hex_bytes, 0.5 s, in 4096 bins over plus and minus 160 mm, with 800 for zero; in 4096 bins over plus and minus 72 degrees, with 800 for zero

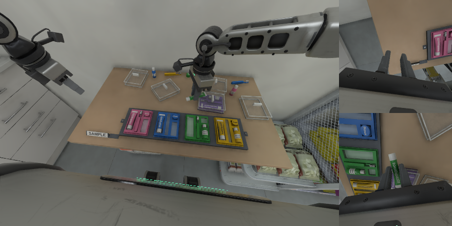R 109 360 329, -1 100 -3, -18 3 98, 19. L -337 293 300, 9 98 15, 85 0 -53, 26. Base. Head 7 56. Camera 429, 0 83 55, 100 0 0

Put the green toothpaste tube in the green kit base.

98F48984B8998852EED6E800800800800800800C41800800800800800
